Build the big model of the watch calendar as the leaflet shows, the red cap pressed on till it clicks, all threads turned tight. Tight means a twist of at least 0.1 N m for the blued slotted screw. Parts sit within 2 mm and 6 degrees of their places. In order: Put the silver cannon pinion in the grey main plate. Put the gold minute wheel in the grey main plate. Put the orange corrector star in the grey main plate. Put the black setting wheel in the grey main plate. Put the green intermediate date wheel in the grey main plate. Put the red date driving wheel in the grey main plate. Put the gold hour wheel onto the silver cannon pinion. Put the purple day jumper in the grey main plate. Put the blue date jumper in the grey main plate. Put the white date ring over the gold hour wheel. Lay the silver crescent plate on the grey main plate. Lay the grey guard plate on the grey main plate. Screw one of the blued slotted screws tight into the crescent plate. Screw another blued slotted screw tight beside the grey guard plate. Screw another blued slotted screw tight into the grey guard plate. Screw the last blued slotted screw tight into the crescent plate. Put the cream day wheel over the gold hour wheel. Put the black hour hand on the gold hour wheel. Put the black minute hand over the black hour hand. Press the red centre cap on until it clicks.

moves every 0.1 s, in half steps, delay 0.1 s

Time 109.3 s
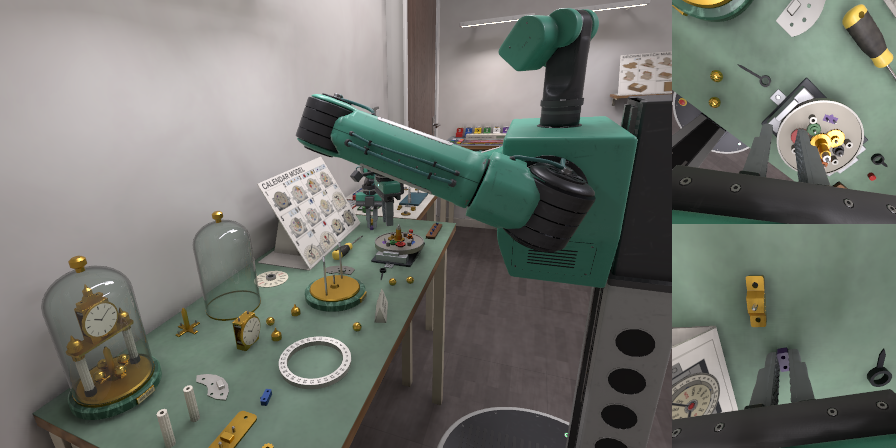C520 R524634598497599488596500473012e619587608 L530603518500600500480500598025e496522437

L464498429498432500500
L464498429498434500500e492478434
R501486496 L462500429500434500500e495478431
R501464496 L462500429500432500500e495482429
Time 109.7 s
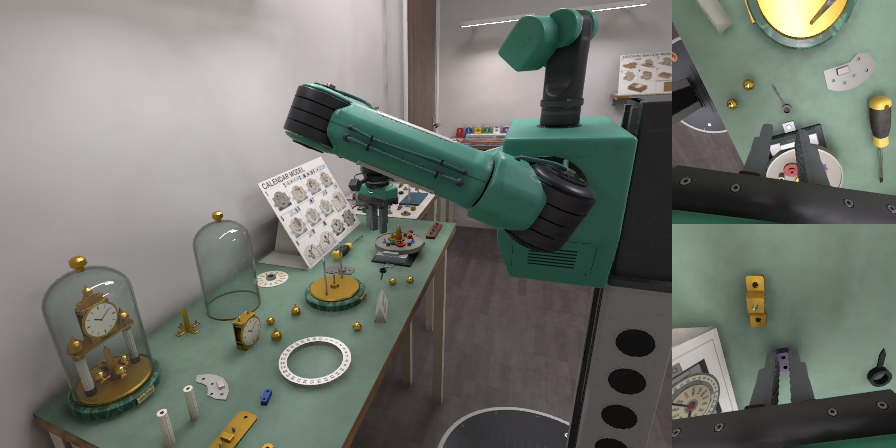C520 R524634598497599488596500473012e619587608 L522603503500600500435500576025e493517422

R502438484500496500500 L464500429500432500500
R505416462500490500500 L464500429498434500500
R508408436500488500500 L464502429498434500500
R508416411500486500500 L464502429500432500500e504488433
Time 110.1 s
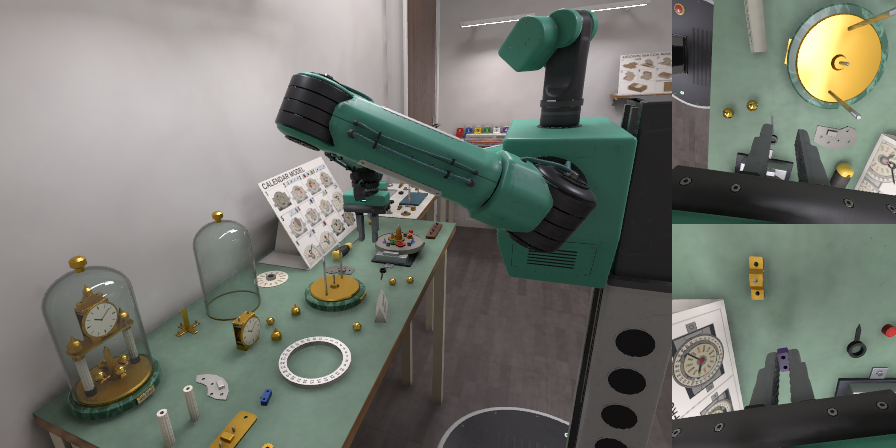C520 R525619592497599488597500477012e618583608 L514603488501600500406501535025e492514405

R510430393500484500500 L464504429500432502500e508488434
R512444384500484500500e463474499 L464504429500434500500e510492434
R512458377498486500500e461466499 L464504429500434500500
R513466373498486500500e454466495 L464502429498432500500
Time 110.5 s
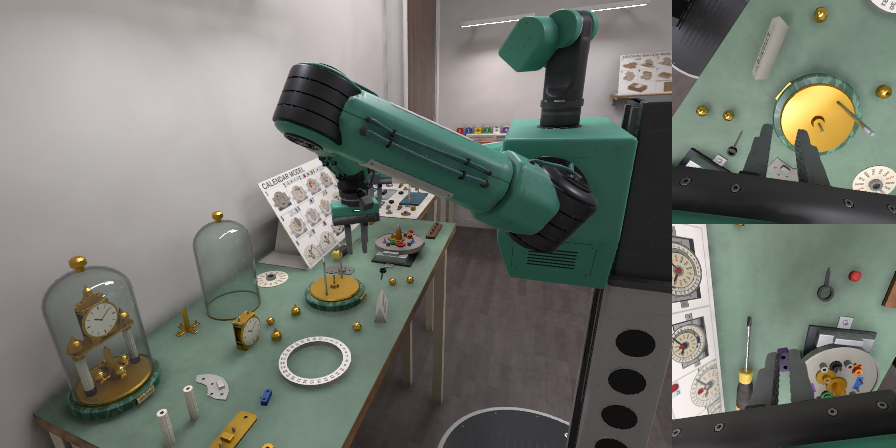C520 R527606570498599489599500488012e612579608 L505605473501600500401501484025e494511390

R512484375498484500500e446484487 L464504429498432500500e506520427
R512504384498486500500 L464506429500434500500e501542422
R510532410498490500500 L462508431500434502500e500554416
R506564452 L462506431500434502500e507548421
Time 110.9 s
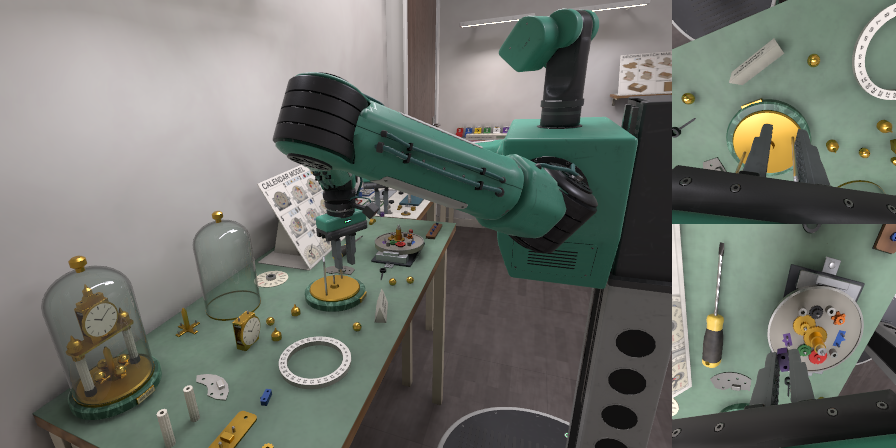C520 R529604544500599488600500499012e602575606 L497606458501600501421501438025e496515373

R504574483498498500500 L465506432498432500500e511550424
R505560497 L467506434498432500500e513550429
R504538501 L465510432498434500500e517552430
L464510429500434500500e524542436
